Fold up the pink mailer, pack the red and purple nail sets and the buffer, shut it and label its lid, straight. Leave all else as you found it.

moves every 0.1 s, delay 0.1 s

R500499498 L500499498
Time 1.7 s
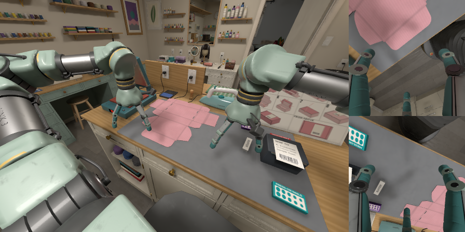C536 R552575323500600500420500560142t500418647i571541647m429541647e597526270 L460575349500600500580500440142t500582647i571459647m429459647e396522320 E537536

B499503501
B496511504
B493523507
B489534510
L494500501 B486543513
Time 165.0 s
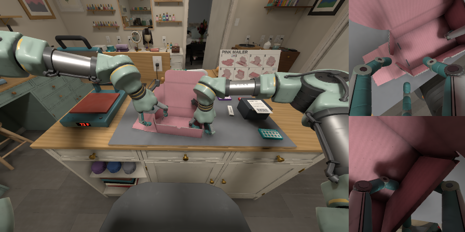C541 R538607351513599510599488492035t500474631i522513633m478513633e592535314 L479585352525593528596478485077t500547647i540477647m460477647e404511304 E501541

R501508499t500497505 L498524513484501497500
R502509499 L507522510487501496500
Rt500495506 L516515506490501495500e514518516
L524507503494501493500
R503508499t500494507 L528502501496501492500t500501500m499500500
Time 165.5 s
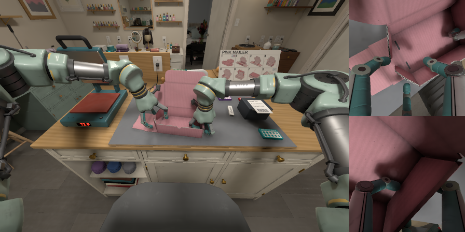C541 R538608351512599510599488492033t500477630i522513633m478513633e593536315 L481594356531594510595470488079t500548647i542476646m459476646e406521311 E501541

Rt500493507 L528501499497501491500t500502500i501499500m499499500
Rt500493508 L527499499497501490500t500501500m499500500
Rt500492508 L528499498497501488500t500503500i503498500m497503501
Rt500491508 L529499498497501487500t500502500i503499500m498508501
Rt500489508 L527498497498500488500t500504500i506498500m496510501
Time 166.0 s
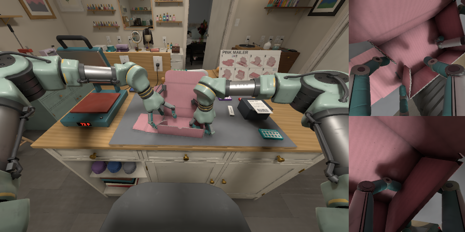C541 R538608351513599510599488492031t500479630i522513633m478513633e593536315 L492594356543590504590457488087t500550647i542474646m458464646e410526314 E501541

Rt500488509 L522497497499500489500t500501500i505499500m495510501
Rt500487509 L516497497499499491500t500505500i509498500m493506501
Rt500487509 L513497498499500492500t500501500i505500500m494507500
Rt500486509 L511498498499500493500t500505500i508498500m490504500
L510498498500500493500i506499500m489503499
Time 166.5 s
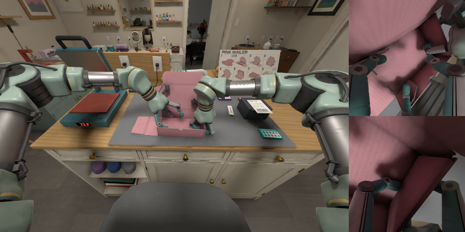C541 R538607351512599510599489492032t500478631i522513633m478513633e593536315 L499593355555584502583446488093t500554647i549471647m455473647e408532316 E501541

Rt500485509 L508498498i506499500m489502499
Rt500484509 Lm490501499
Rt500483509 Lm490502499
Rt500483510 Lt500498500i506501499m493502499
Rt500482510 L500500498500499502500t500490500i495506500m506505500
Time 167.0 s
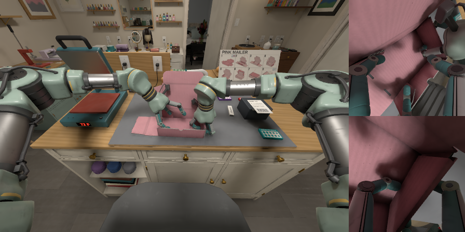C541 R538607351512599510599489491032t500478631i522513633m478513633e593536314 L501593355559581502580442488099t500557647i550468647m451472647e408534316 E501541

Rt500482510 L493501498500499507500t500488500i492507500m509506500
Rt500481510 L484502499501498513500i491507500m510506499
Rt500481509 L475502501503498517500t500497500i490506499m504502500
Rt500481509 L468501502503498519500t500496498i496503500m504502498
L464500502503498518500i496503498m502501498
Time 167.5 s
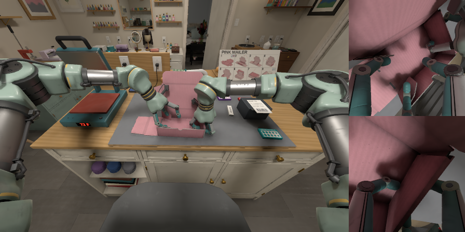C541 R538607351512599510599489491033t500476632i522513633m478513633e593536315 L495594356548588505588453489074t500546647i540477646m462478647e408530316 E501541

Rt500481509 L465500501503499516500t500496499i496503499m506504498e502476492
L468500501502499513500t500489499i485509497m514508495
L477500501502499509500t500500499i499500499m499500499
Lt500502499
hold
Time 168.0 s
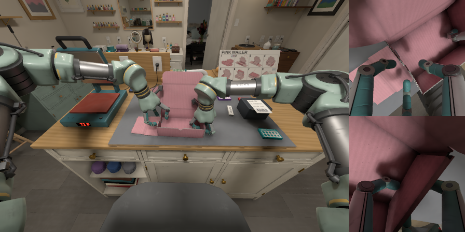C541 R538607352512599510599489491033t500476632i522513633m478513633e593536315 L482594356530595509595471489057t500539645i531482644m470483643e409521313 E501541

Rt500480509 L498499500500500501500
hold
hold
R499506499t500480509 L492499502499500500500t500497496i498501496m502501497
R499503499 L483499503498500500500t500494499i493504498m507504498
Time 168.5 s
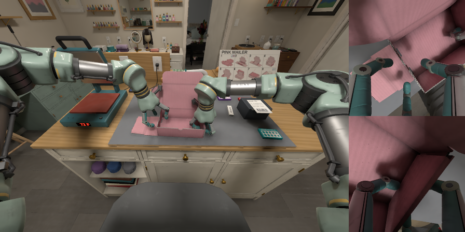C541 R538607351512599510599489491034t500476632i522513633m478513633e593536315 L481594356529595509595472489067t500542644i536479644m464479644e409520312 E501541

R498499499 L469500505496499501500t500498498i498501497m503501497
R497496499t500478507i503501500m497501500 L459502505495499503500t500496496i494504491m507504491
R495497500t500481505 L453503505494499504500t500490491i494504493m506503493
R494499501t500485504m498501500 L452504504495500505500t500488495i493504498m507504498
R492501502t500492502 L453507502495500505500t500503501i500500497m500500497
